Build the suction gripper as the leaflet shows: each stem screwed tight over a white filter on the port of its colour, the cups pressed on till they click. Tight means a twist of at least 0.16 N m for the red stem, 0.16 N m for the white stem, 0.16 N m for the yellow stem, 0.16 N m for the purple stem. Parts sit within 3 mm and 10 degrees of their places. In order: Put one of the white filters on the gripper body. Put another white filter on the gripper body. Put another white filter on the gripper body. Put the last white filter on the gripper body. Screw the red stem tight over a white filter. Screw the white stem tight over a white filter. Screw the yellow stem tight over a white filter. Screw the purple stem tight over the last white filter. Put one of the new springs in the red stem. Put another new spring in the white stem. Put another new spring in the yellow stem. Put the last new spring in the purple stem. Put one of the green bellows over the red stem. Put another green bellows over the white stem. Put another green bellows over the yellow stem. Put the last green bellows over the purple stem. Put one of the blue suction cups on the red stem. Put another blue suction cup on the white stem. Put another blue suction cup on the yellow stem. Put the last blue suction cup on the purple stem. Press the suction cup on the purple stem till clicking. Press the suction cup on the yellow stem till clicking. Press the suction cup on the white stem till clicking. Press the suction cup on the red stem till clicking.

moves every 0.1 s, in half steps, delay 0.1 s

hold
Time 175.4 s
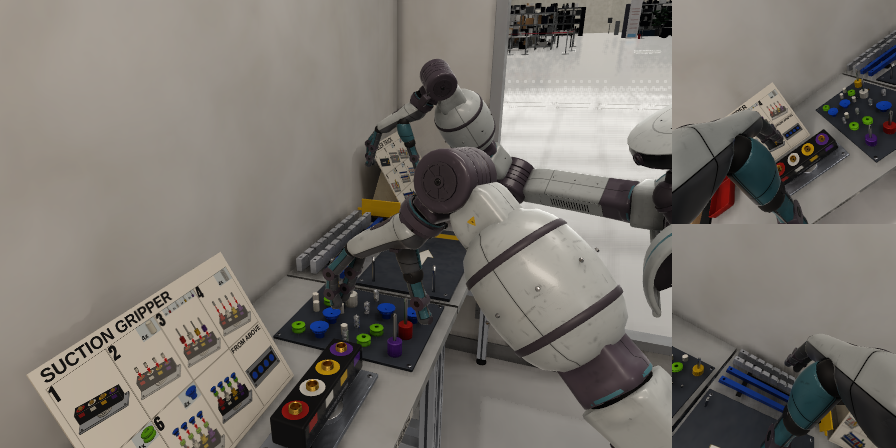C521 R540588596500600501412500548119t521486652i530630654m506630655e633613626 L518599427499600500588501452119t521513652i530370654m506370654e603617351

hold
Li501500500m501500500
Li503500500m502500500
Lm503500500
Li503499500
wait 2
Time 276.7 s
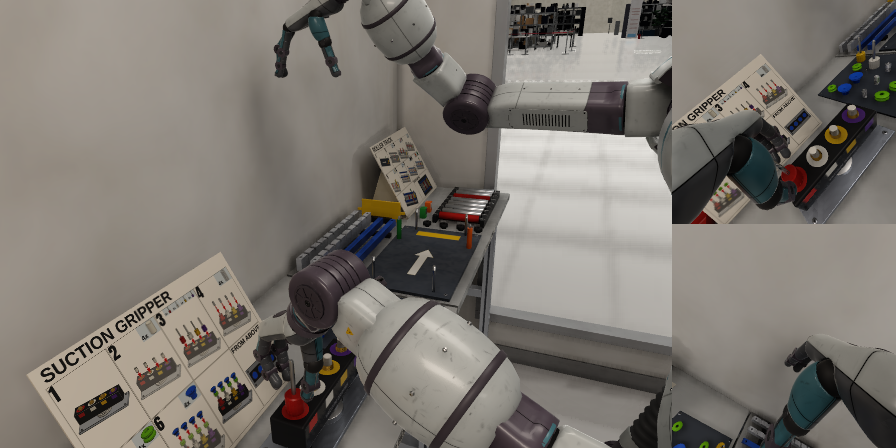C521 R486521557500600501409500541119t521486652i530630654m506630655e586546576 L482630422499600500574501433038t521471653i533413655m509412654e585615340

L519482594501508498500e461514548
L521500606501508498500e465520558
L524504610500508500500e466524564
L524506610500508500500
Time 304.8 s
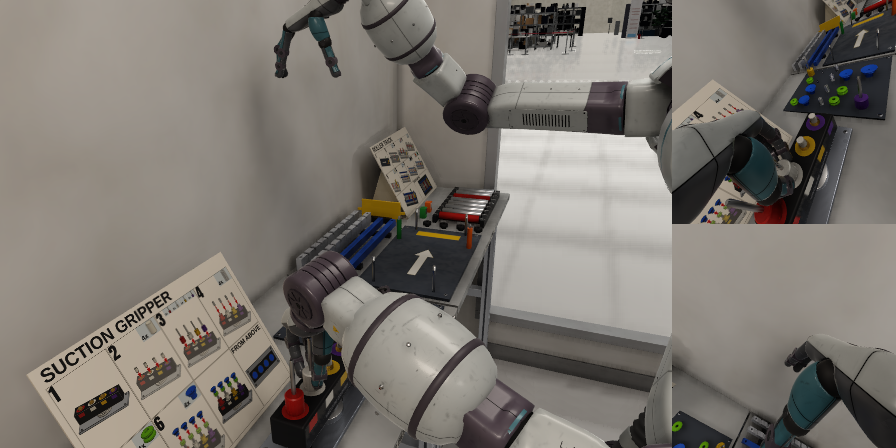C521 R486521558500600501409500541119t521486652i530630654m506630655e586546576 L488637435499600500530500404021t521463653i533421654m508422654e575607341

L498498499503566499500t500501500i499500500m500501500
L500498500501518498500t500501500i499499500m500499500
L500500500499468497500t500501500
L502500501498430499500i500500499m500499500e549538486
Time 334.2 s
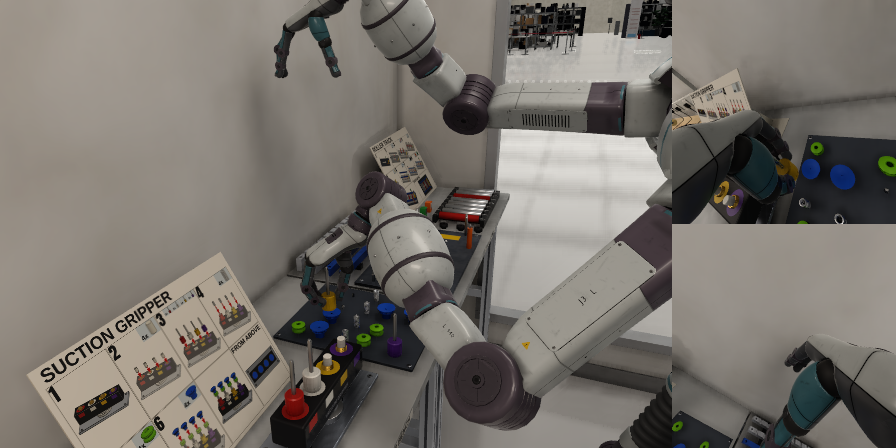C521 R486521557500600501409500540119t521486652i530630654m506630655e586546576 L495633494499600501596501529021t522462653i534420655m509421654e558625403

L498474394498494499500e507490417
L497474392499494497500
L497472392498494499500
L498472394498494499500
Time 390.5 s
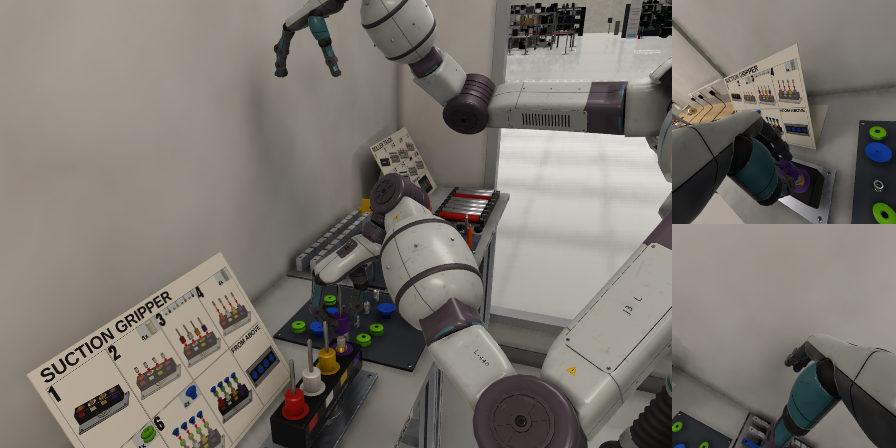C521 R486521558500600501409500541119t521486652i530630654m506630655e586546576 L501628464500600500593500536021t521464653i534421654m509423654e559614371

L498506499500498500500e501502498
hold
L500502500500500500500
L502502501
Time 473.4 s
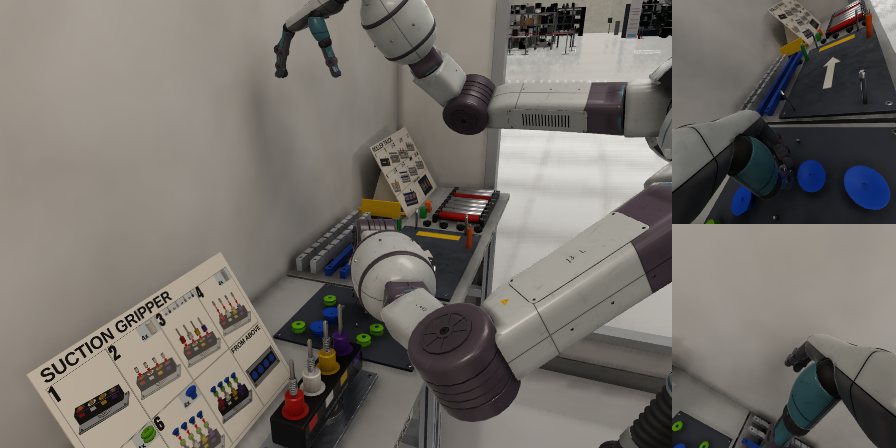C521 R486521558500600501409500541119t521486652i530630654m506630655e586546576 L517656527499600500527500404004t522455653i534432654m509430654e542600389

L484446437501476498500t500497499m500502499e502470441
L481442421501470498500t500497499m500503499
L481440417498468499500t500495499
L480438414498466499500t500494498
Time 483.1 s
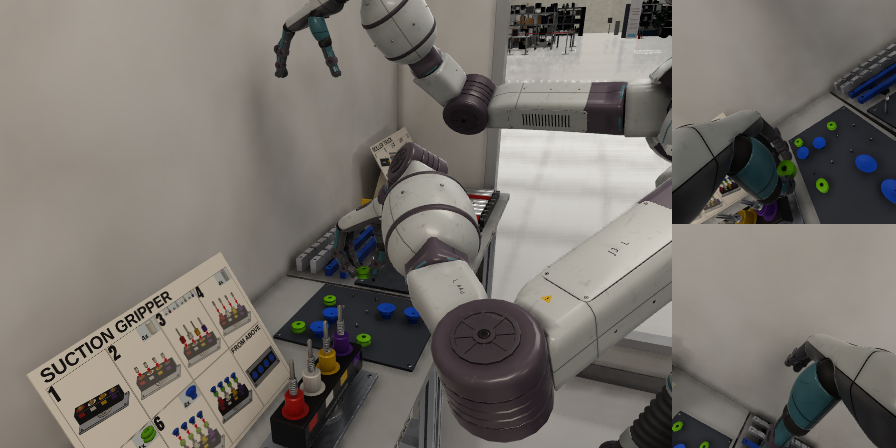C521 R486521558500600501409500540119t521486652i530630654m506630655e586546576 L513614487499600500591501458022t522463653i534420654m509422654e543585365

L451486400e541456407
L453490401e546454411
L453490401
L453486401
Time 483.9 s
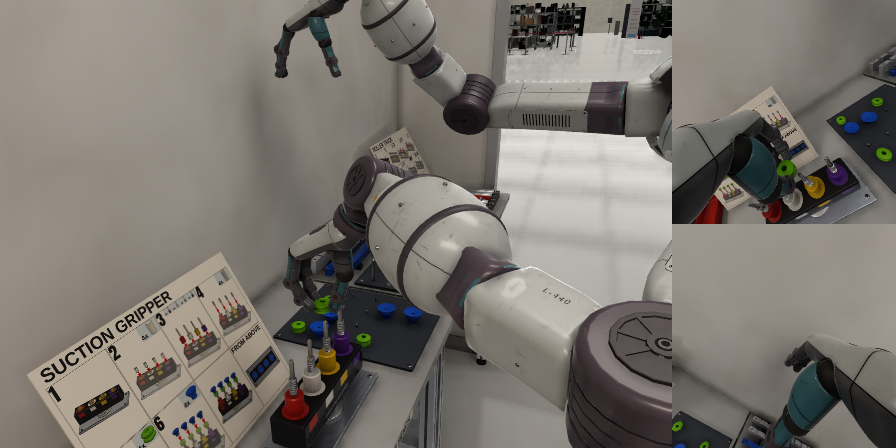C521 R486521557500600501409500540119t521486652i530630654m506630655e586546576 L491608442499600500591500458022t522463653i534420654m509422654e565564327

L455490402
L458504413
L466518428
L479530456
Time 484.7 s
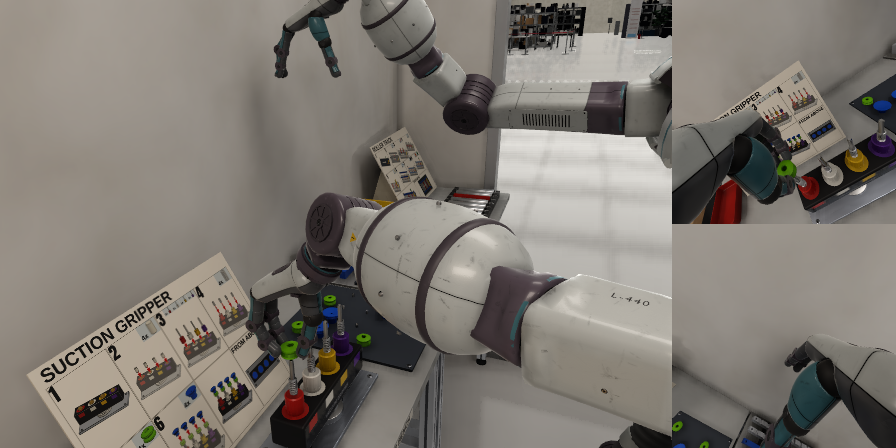C521 R486521558500600501409500541119t521486652i530630654m506630655e586546576 L481613422500600500591500458022t522463653i534420654m509422654e574556318

hold
L502506496
L502514496
L499518497
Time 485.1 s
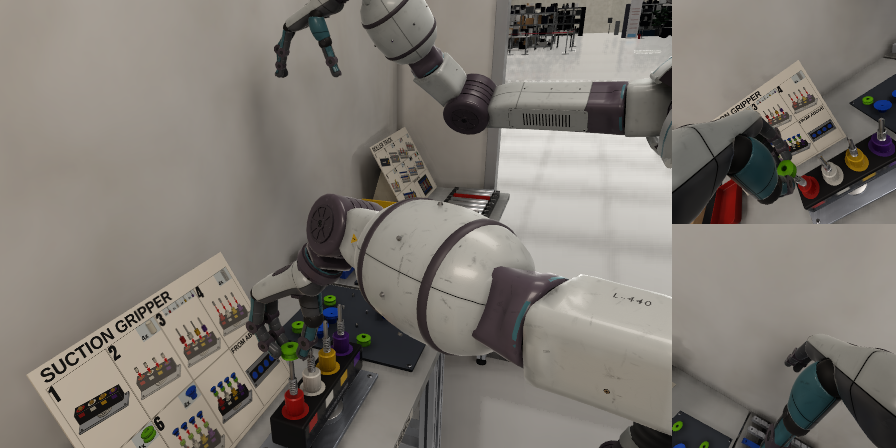C521 R486521557500600501409500540119t521486652i530630654m506630655e586546576 L482615421499600500591500459022t522463653i534420654m509422654e575556318

L500520500
L500526500
L500534500
L500532500e497500501
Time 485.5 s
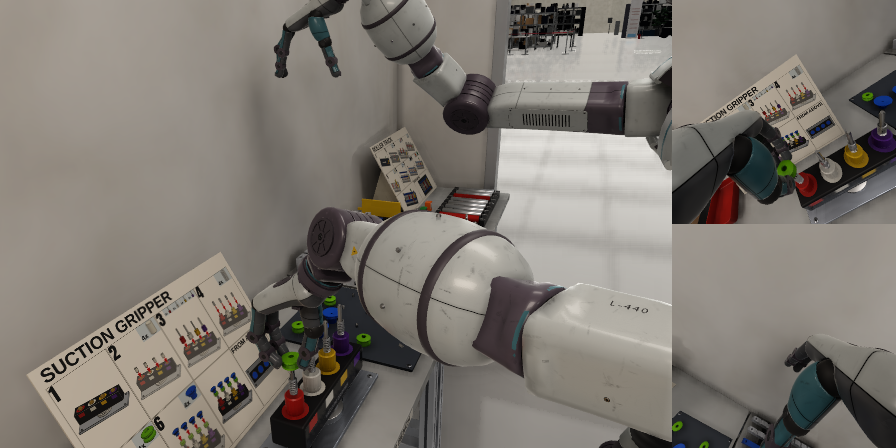C521 R486521558500600501409500541119t521486652i530630654m506630655e586546576 L481619421499600500591500458022t522463653i534420654m509422654e575557318

L500524500t501492498i499504499m500503499
L500510500t500497500i500501500m500501500
Lt500501500i500499500m500499500
hold
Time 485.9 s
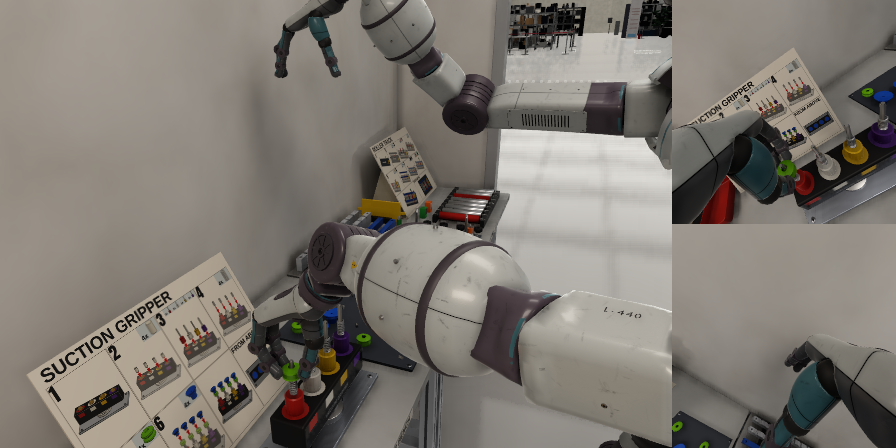C521 R486521558500600501409500541119t521486652i530630654m506630655e586546576 L481623421499600500591500459023t522464654i534419654m509422655e574557318

Lt500501500i500499500m500499500
L500502500i500499500m500499500
Lt500503500i500497500m500497500
Lt500507500i500493500m500491500
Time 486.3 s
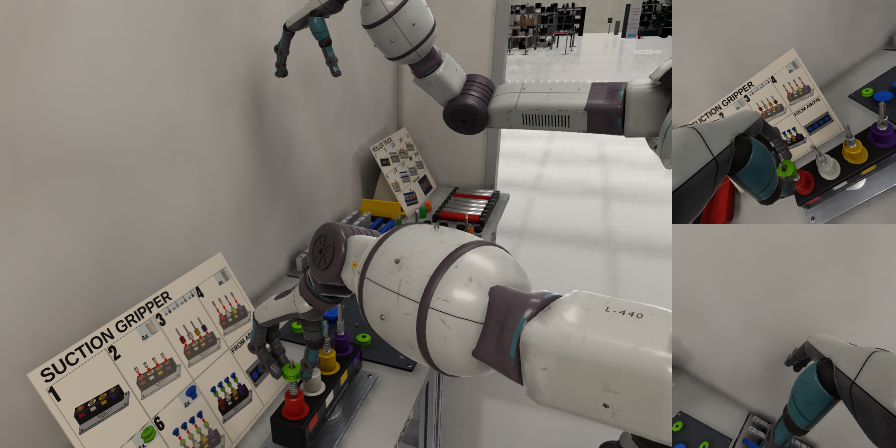C521 R486521558500600501409500541119t521486652i530630654m506630655e586546576 L481623421499600500591500458027t521466654i534417654m509420655e574557318

Lt500508500i500492500m500491500
hold
Li500498501
Li500501501
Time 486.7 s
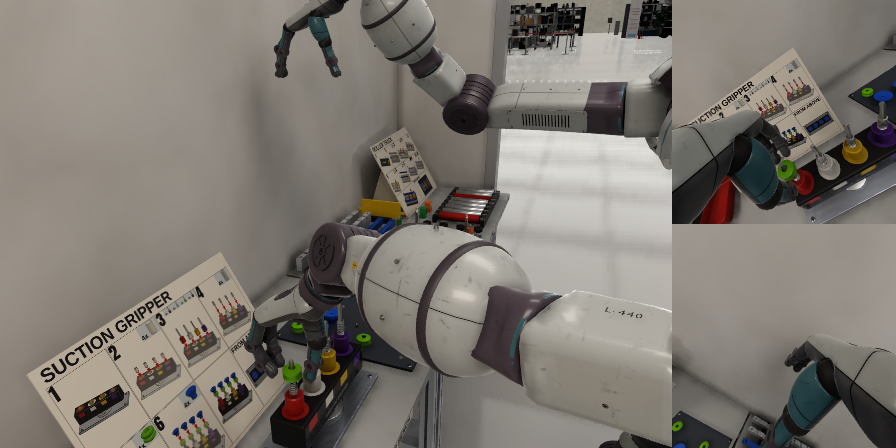C521 R486521558500600501409500541119t521486652i530630654m506630655e586546576 L481623421499600500591500458043t521473654i534410654m509411655e574557318

Li500501500
hold
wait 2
L502478501
L502454505
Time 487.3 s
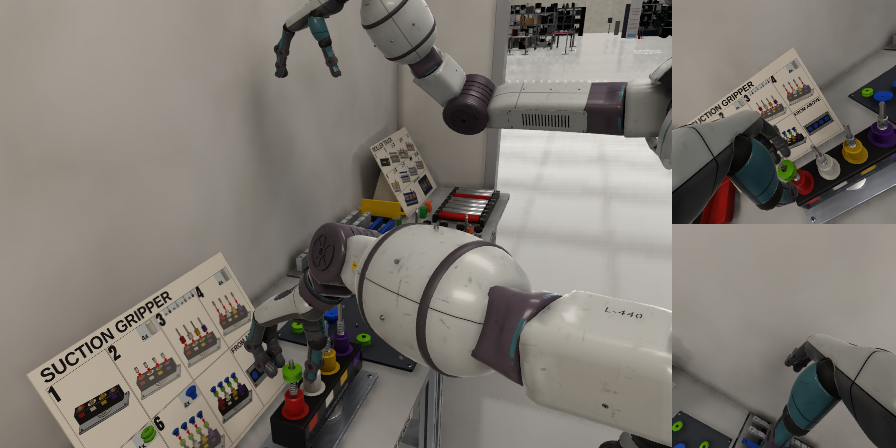C521 R486521558500600501409500541119t521486652i530630654m506630655e586547576 L482622421499600500591500458043t521474654i534411655m509411655e574557318

L500432522500498500500
L503428544
L506450574501496498500
L509484600500494500500
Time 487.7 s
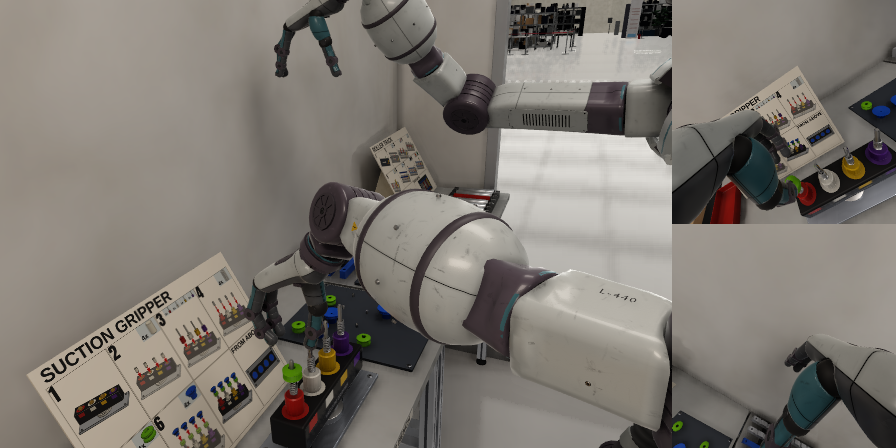C521 R486520557500600501409500541119t521486652i530630654m506630655e586546576 L483609429499600500592501460043t521474654i534411655m509411655e570559322

L509514614500492500500
L509528614498494499500
L511534610498494499500e439556584
L512532608499494502500
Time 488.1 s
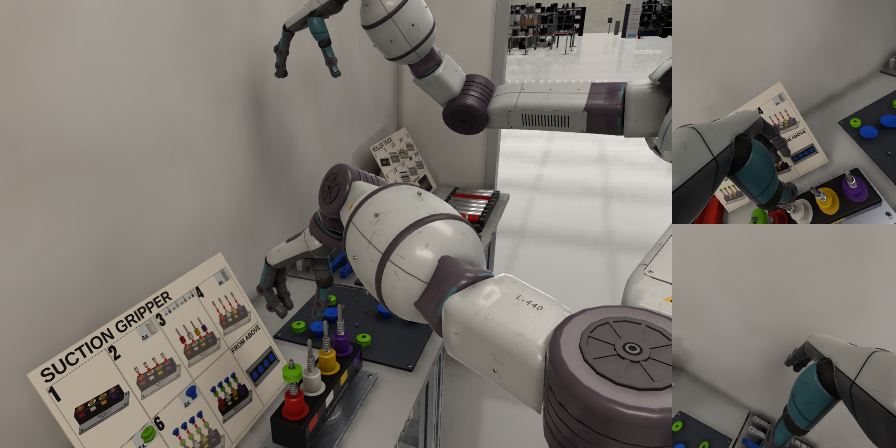C521 R486521558500600501409500541119t521486652i530630654m506630655e586546576 L484613453500600500594500465043t521474654i534411655m509411655e556572338

L512532608499494502500
L512536611500494500500
L512534613500492500500
L511534610499492502500e462542600
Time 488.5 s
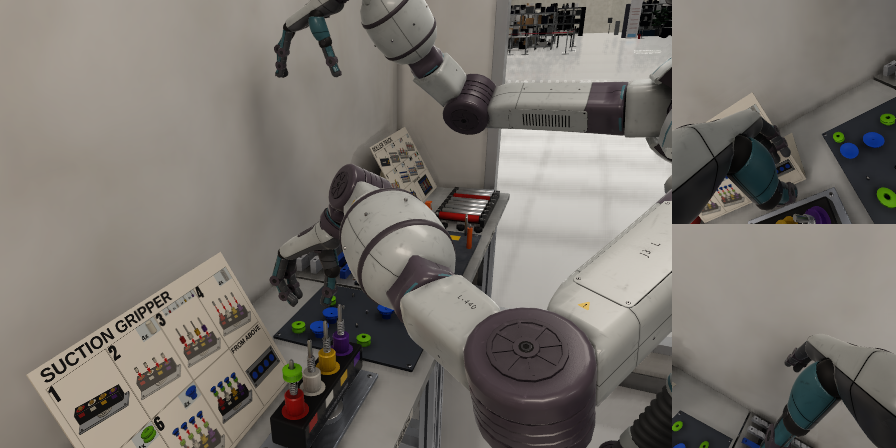C521 R486521557500600501409500541119t521486652i530630654m506630655e586546576 L487620473500600500595500469043t521474654i534411655m509411655e548581353

L511534610499494502500e467538600
L512534608501494503500e472536602
L513536609500494500500
L511534610499494502500
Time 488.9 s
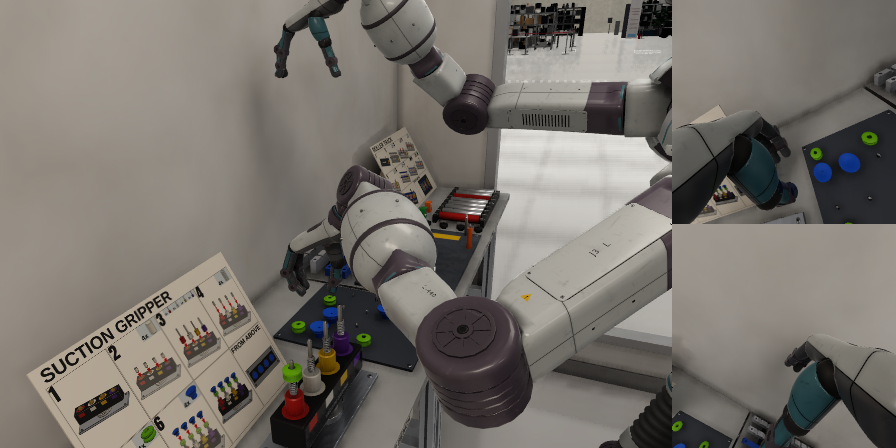C521 R486521558500600501409500541119t521486652i530630654m506630655e586546576 L489627496500600500597500474043t521474654i534411655m509411655e541590375

L511532610499494502500
L513536609501494503500e490526607
L512534608502494501500e495520605
L511534605502494501500e499518606
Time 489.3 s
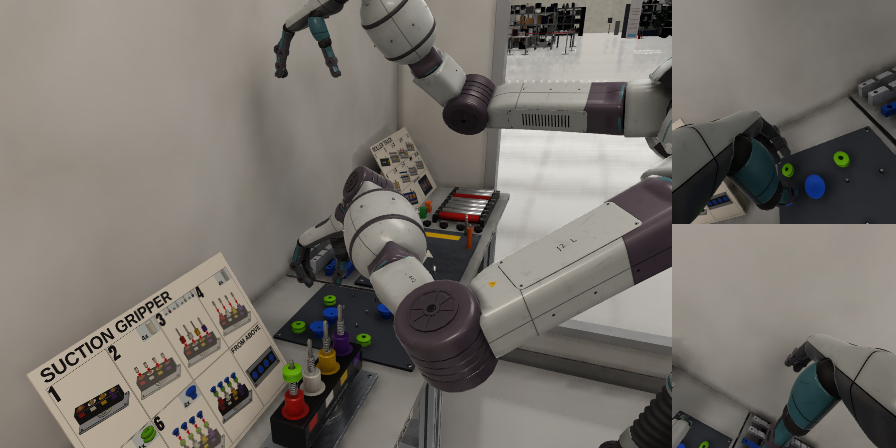C521 R486521558500600501409500541119t521486652i530630654m506630655e586546576 L491634519500600500598500479043t521474654i534411655m509411655e538596398

L509532600501494503500e504516600
L509534587499494502500e508516588
L506534556e509514558
L502532528502498501500e509512527
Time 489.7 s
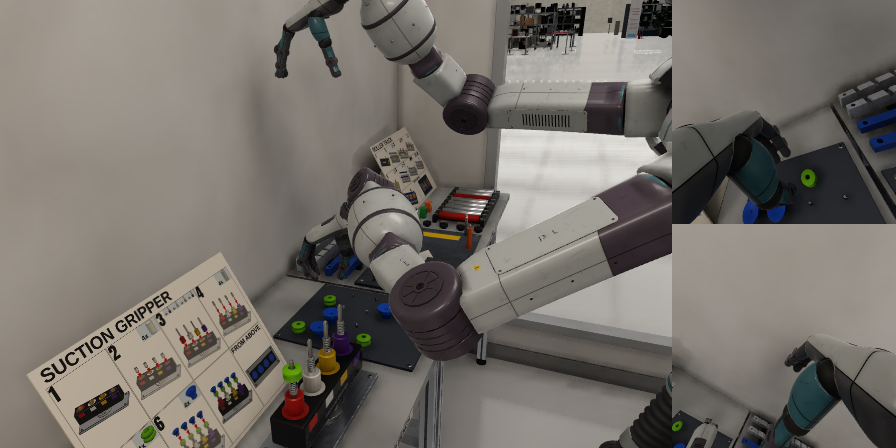C521 R486521558500600501409500541119t521486652i530630654m506630655e586546576 L493641539500600499599500483043t521474654i534411655m509411655e539600419

L501522507
hold
hold
hold
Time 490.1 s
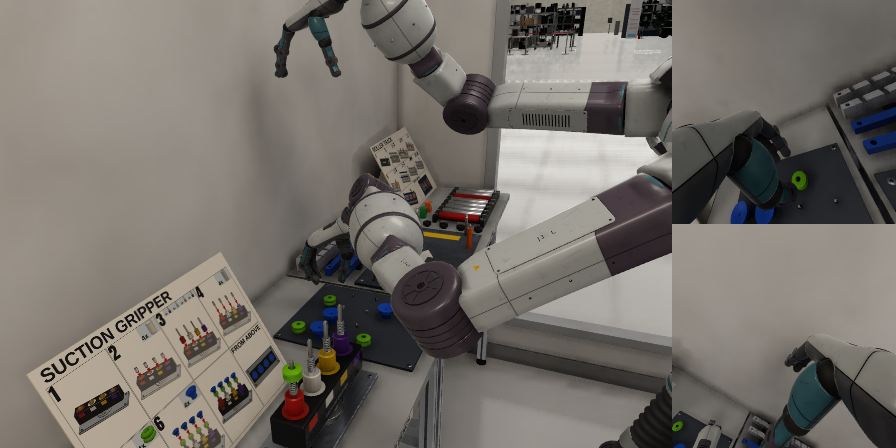C521 R486521557500600501409500540119t521486652i530630654m506630655e586546576 L493644541500600500599500483043t521474654i534411655m509411655e540601423

L500522500
L498540499
L498556499
L498556499
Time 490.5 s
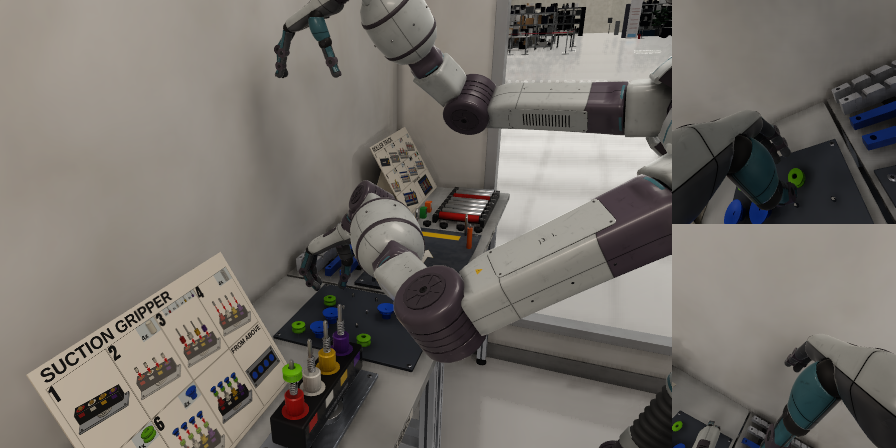C521 R486521558500600501409500541119t521486652i530630654m506630655e586546576 L493651541500600500599500483043t521474654i534411655m509411655e542604423

L500548500e509514500
L503534499
L500514500
hold
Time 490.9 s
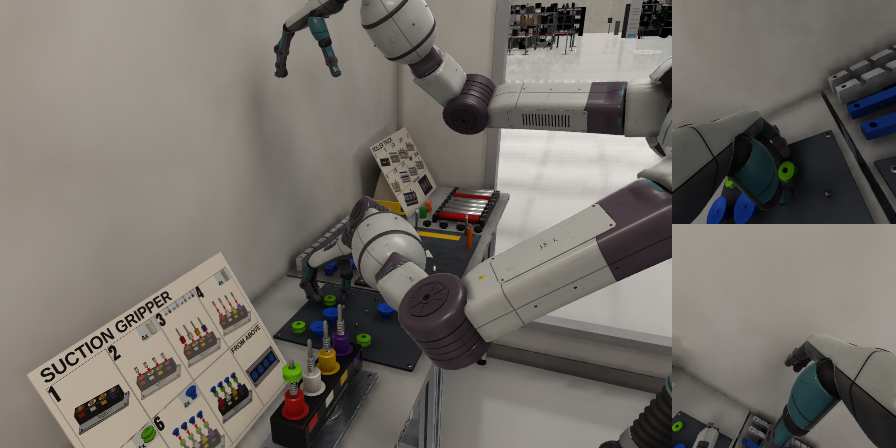C521 R486521558500600501409500541119t521486652i530630654m506630655e586546576 L493659541500600500599500483043t521474654i534411655m509411655e543606423

L500500500
hold
Lt500497500i500501500m500502500
L500502500t500494500i500505500m500505500
Lt500494500m500505500
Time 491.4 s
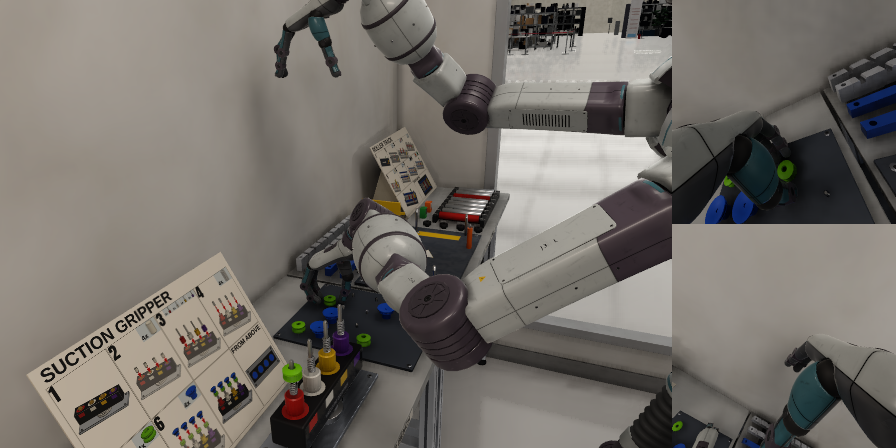C521 R486521558500600501409500541119t521486652i530630654m506630655e586546576 L493659541500600500599500483042t521473654i534411655m509411655e543607423

L500502500t500494500i500505500m500505500
Lt500495500i500505500m500505500
Lt500495500i500505500m500505500
Lt500495500i500505500m500505500
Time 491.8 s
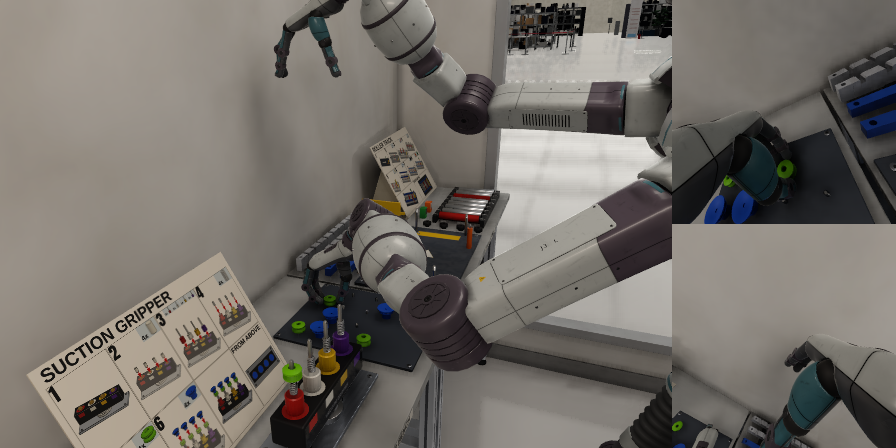C521 R486521558500600501409500541119t521486652i530630654m506630655e586546576 L493659541500600500599500483028t522466654i534417655m509418655e543607423

Lt500500499i499500500m500505500
Lt500498499i500501499m500501499
Lt500493498i499503499m500502499
L500496500t501488497i500505499m500503498
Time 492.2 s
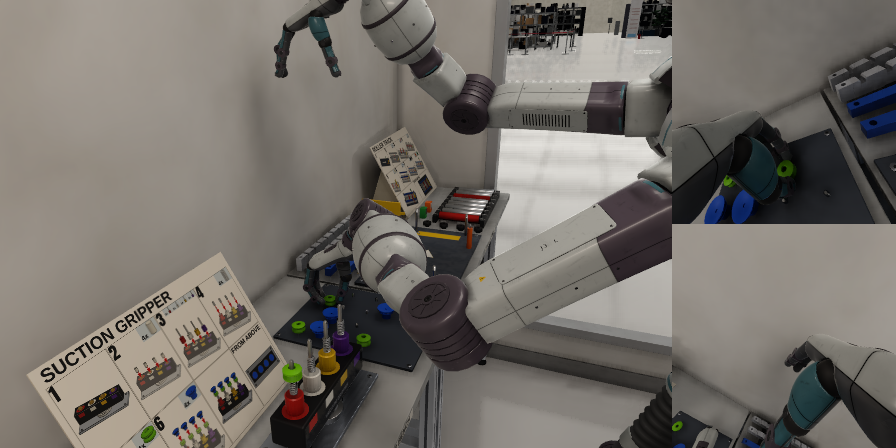C521 R486521558500600501409500541119t521486652i530630654m506630655e586546576 L493659541500600500599500483024t521465653i534419655m509422655e543607423

L500478500t501490498
L498454495
L497430479500502500500i499505499
L498420459t500492498e478468458
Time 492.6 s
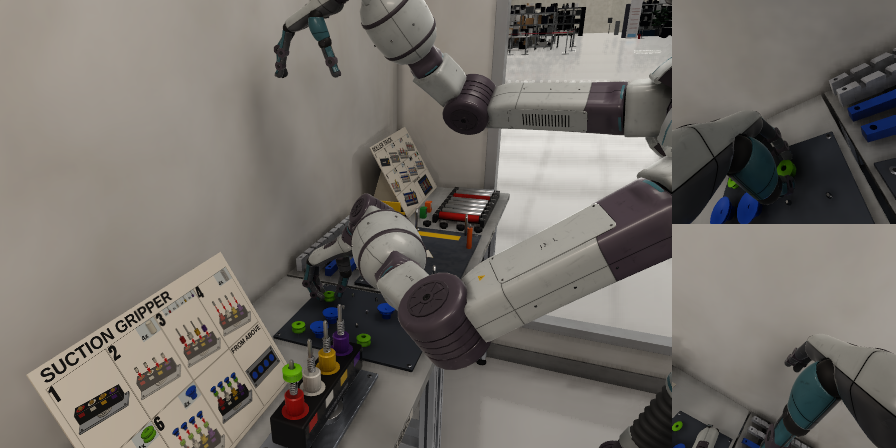C521 R486521558500600501409500541119t521486652i530630654m506630655e586546576 L493655541500600500599501483022t522463653i534419655m509421654e542606422

L498426432498504499500t500491498e478466431
L495438411498506499500t500490497i499506498m500504498e484470410
L494452394499508497500t501489497m500505498e494476394
L496456391501508498500e501476389
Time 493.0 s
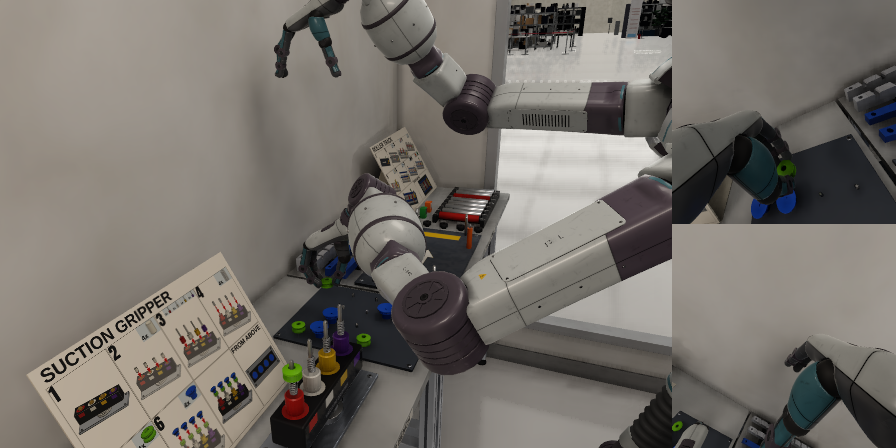C521 R486521558500600501409500540119t521486652i530630654m506630655e586546576 L492640528499600500598501481022t522463653i534420655m509421654e539599409

L496460391501508498500e505472389
L496462391498508499500e511470392
L494462390498508499500e515466392
L494460390499508497500e520462392
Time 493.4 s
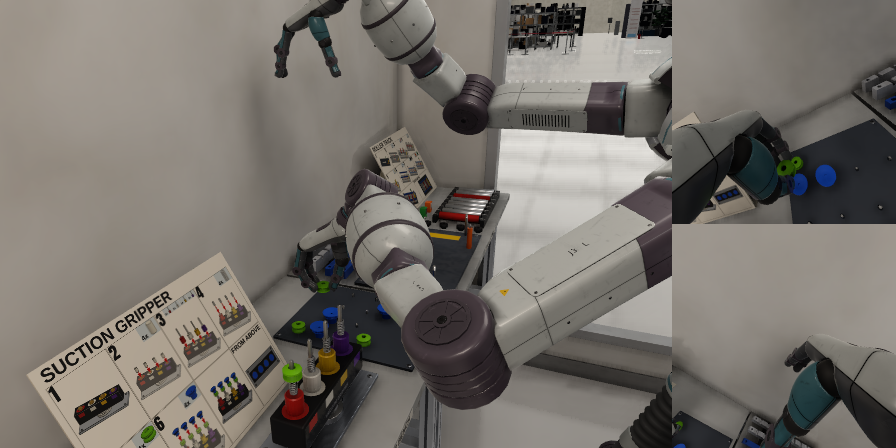C521 R486521557500600501409500540119t521486652i530630654m506630655e586546576 L491630502498600500597501474021t522462653i534420654m509422654e541592380

L494460390499508497500e523458393
L494460390499508497500e530456394
L496462391499508497500e535452397
L495462393501508498500e541448398
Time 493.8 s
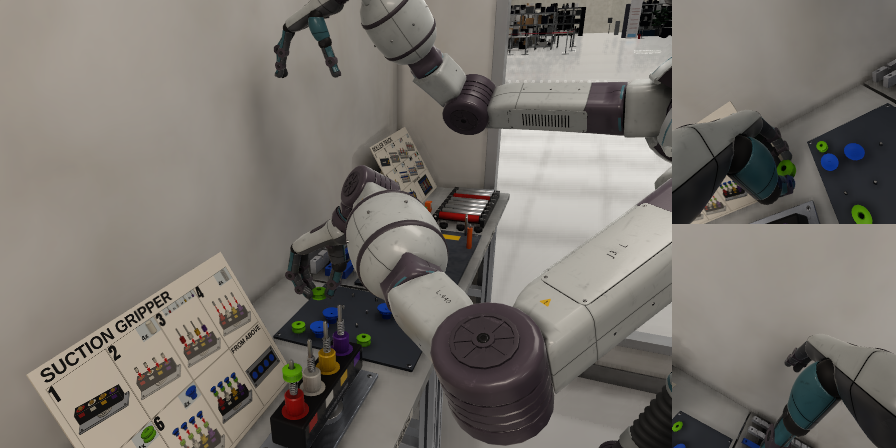C521 R486521558500600501409500540119t521486652i530630654m506630655e586546576 L490622482499600500595501469021t522462653i534420654m509422654e545585363

L496462391501506498500
L494460390501506498500
L493460392501508498500
L495464393500508500500
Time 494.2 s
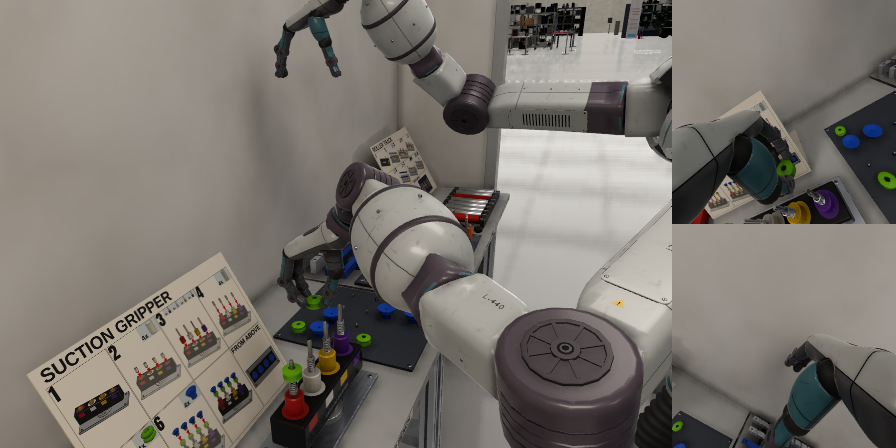C521 R486521558500600501409500540119t521486652i530630654m506630655e586546576 L489614460499600500593501464021t522462653i534420654m509422654e554574342

L496474400500506500500
L496490413499506497500
L495514446
L498530477
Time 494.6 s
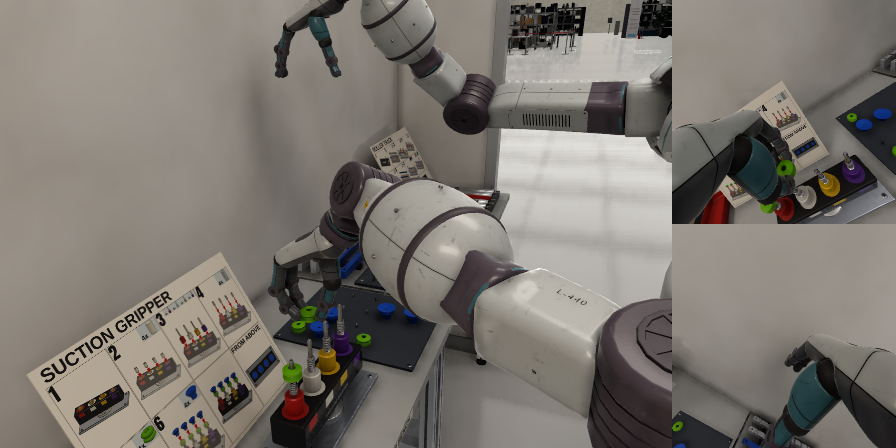C521 R486521557500600501409500540119t521486652i530630654m506630655e586546576 L488609437499600500591500459021t522462653i534420654m509422654e568562324

L500526496500500500500
hold
hold
hold
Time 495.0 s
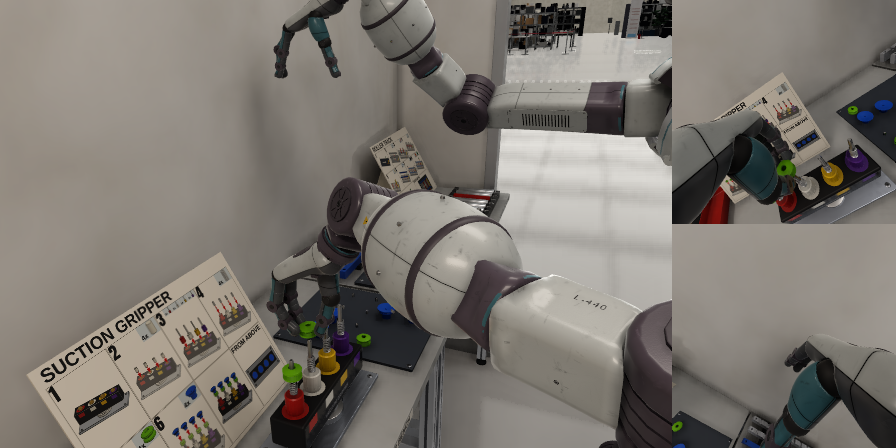C521 R486521558500600501409500541119t521486652i530630654m506630655e586546576 L488613436500600500591500459021t522462653i534420654m509422654e568562324

hold
hold
L498508499
L497516496
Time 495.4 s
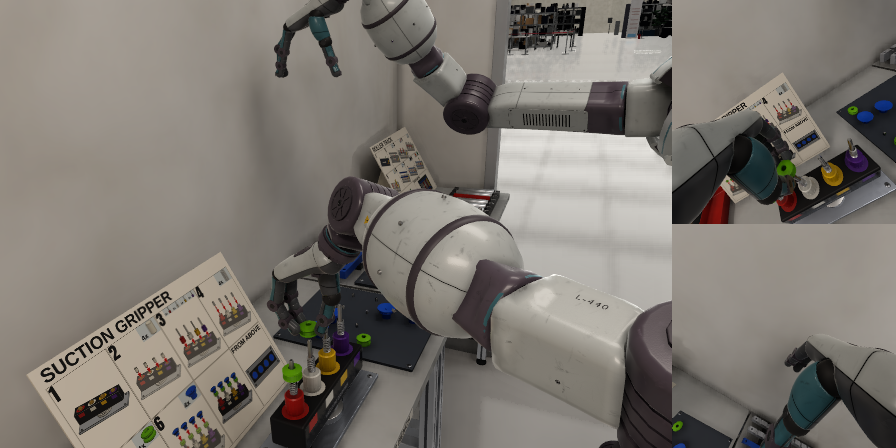C521 R486521557500600501409500540119t521486652i530630654m506630655e586546576 L488613436499600500591500459021t522462653i534420654m509422654e569562324

L499520497
L501520498
L500528500
L500534500e500502500
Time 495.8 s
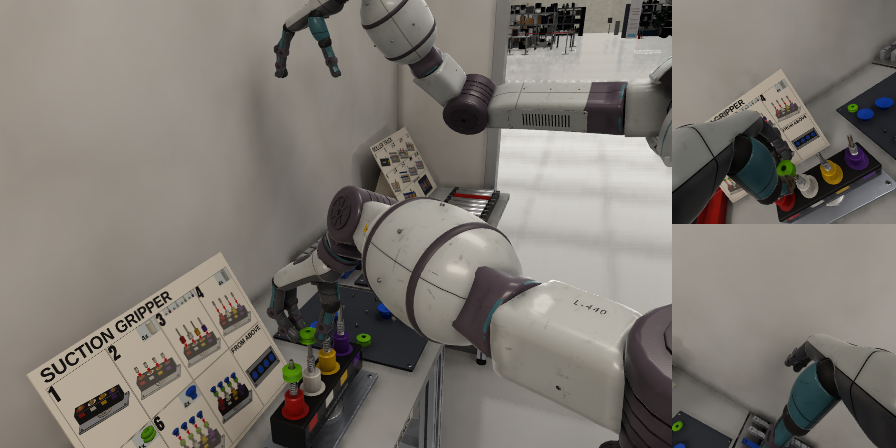C521 R486521558500600501409500541119t521486652i530630654m506630655e586546576 L488617435500600500591500459021t522462653i534420654m509422654e569563323

L500534500
L498526499t500492498i499505499m500504499
L500514500t500497500i500502500m500501500
Lt500501500i500499500m500499500
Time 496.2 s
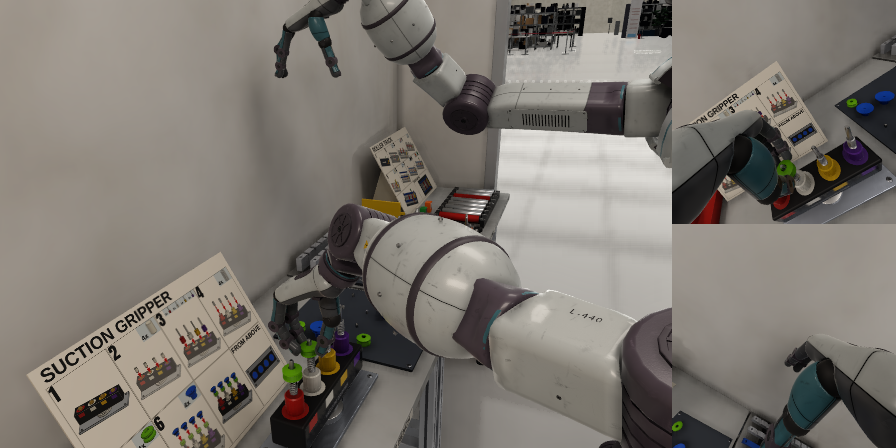C521 R486521558500600501409500541119t521486652i530630654m506630655e586546576 L488623435500600500591500459022t522463653i534420654m509422654e569564324

hold
Li500499500m500499500
Lt500501500i500499500m500499500
Lt500503500i500497500m500497500
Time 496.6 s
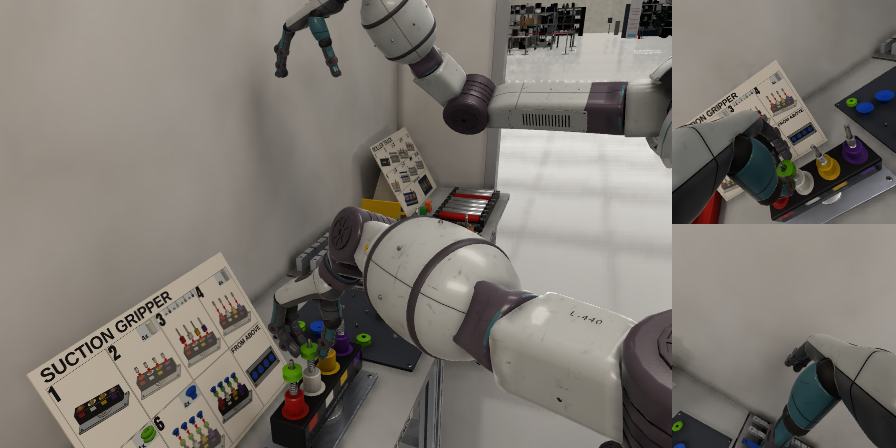C521 R486521558500600501409500541119t521486652i530630654m506630655e586546576 L488624435500600500591500459025t522464653i534418655m509420654e569564324

Lt500508500i500492500m500491500
Lt500508500
Li500496500
hold
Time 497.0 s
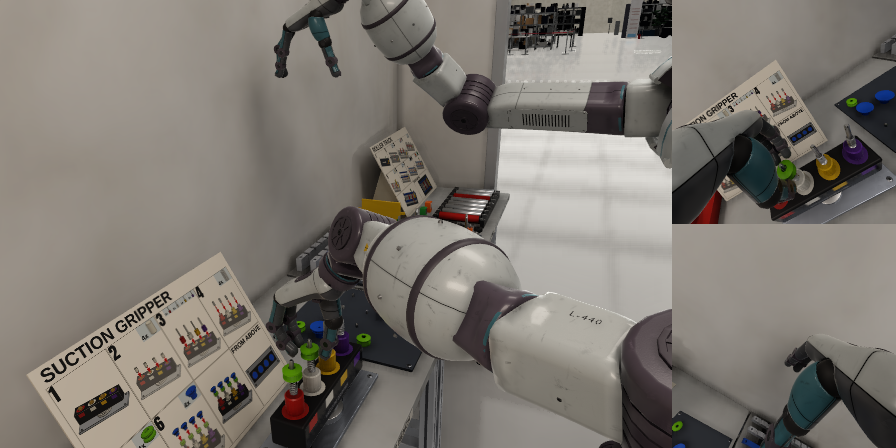C521 R486521558500600501409500541119t521486652i530630654m506630655e586546576 L488623435500600500591500459040t521472653i534411655m509412654e569564324

hold
hold
hold
L501480503500502500500
L504460511500504500500
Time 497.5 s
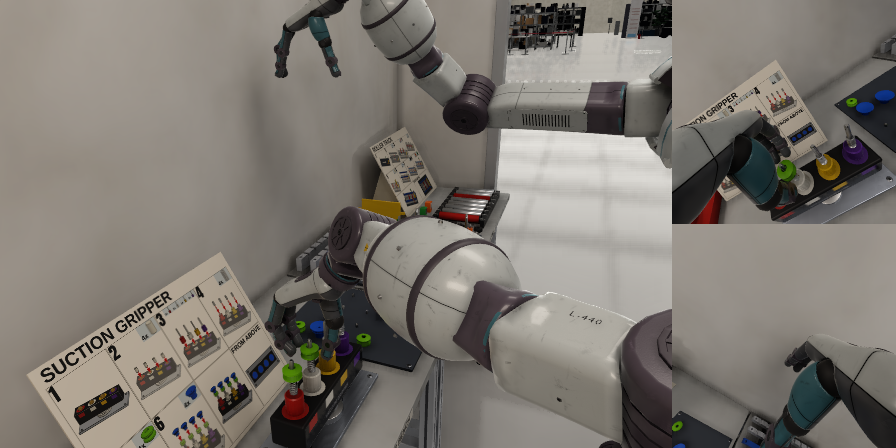C521 R486521558500600501409500541119t521486652i530630654m506630655e586546576 L488622435500600500591500458042t521473653i534411655m509411654e569563324

L514454536500512500500
L526464564500520500500
L537482587500528500500
L540500600500534500500
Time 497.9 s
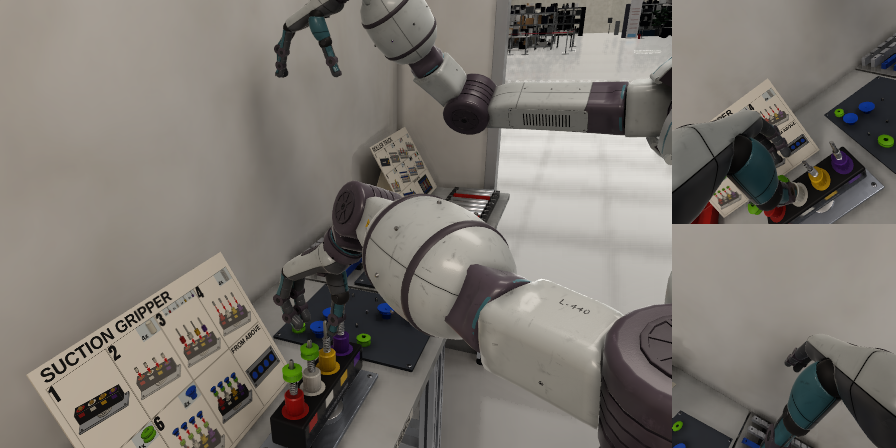C521 R486521557500600501409500541119t521486652i530630654m506630655e586546576 L492615445499600500586501449042t521473653i534411655m509411654e566564326

L543512603501536498500e457536555
L543510603501534498500e456534558
L541508603500534500500e456536563
L543514603500534500500e458540568
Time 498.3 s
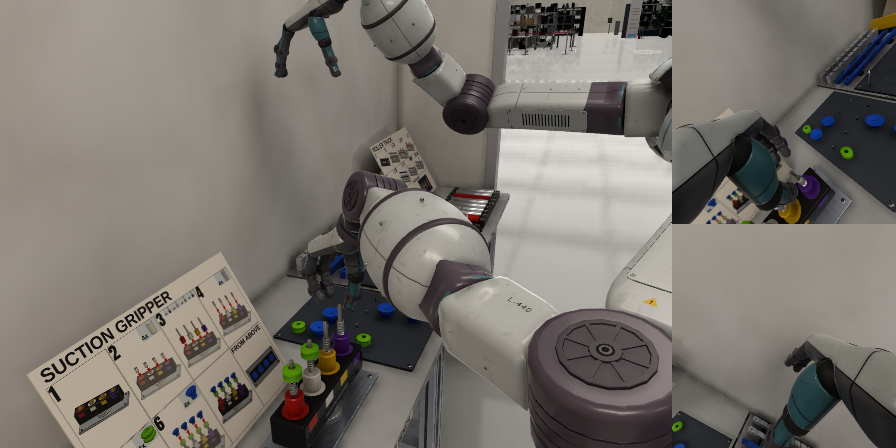C521 R486521557500600501409500541119t521486652i530630654m506630655e586546576 L502617469499600500568500427042t521473653i534411655m509411654e555574341

L542520601502534501500e462538568
L540534595503532499500e469540567
L535558584501528498500e479544561
L527576567500522500500
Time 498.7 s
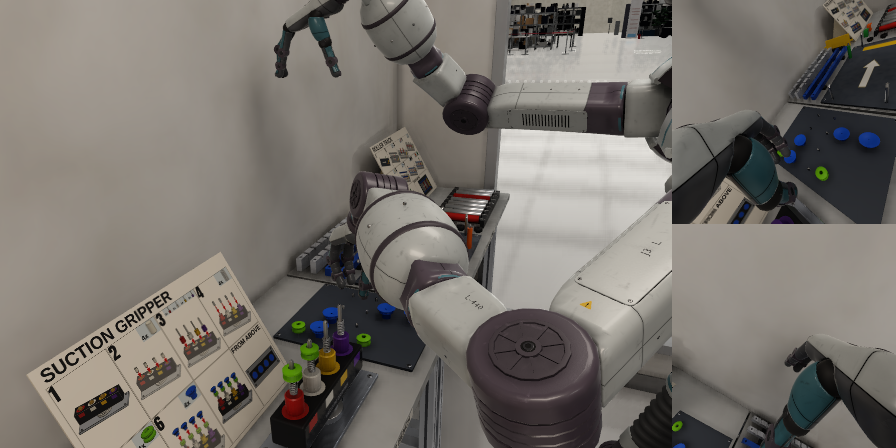C521 R486521558500600501409500541119t521486652i530630654m506630655e586546576 L509622487500600500551500414042t521473653i534411655m509411654e549580352

L519586543502514501500
L512588521503508499500
L505568507
L502548501
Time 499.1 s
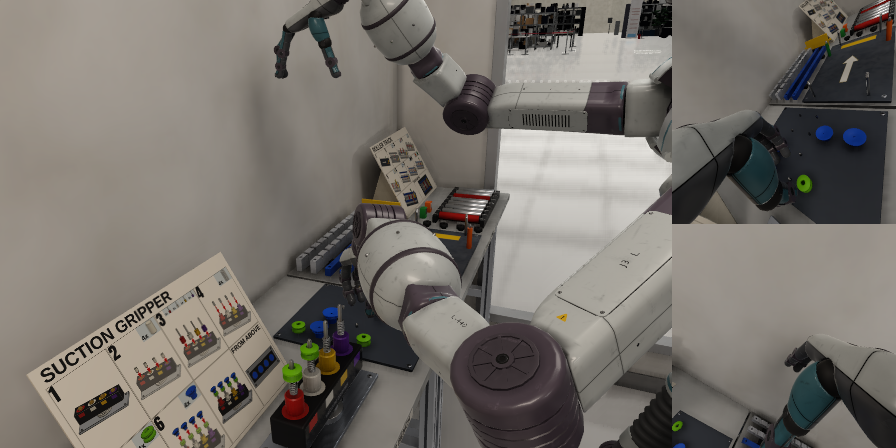C521 R486521558500600501409500541119t521486652i530630654m506630655e586546576 L513641495500600500543500410042t521473653i534411655m509411654e549591360

L501524498
hold
L498500499
hold
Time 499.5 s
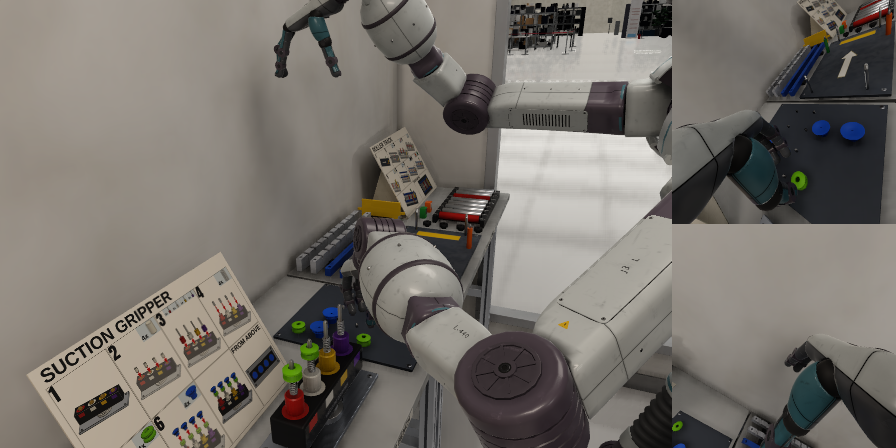C521 R486521558500600501409500541119t521486652i530630654m506630655e586546576 L513644495500600500543500410042t521473653i534411655m509411654e550592360

hold
hold
L500518500
L500540500
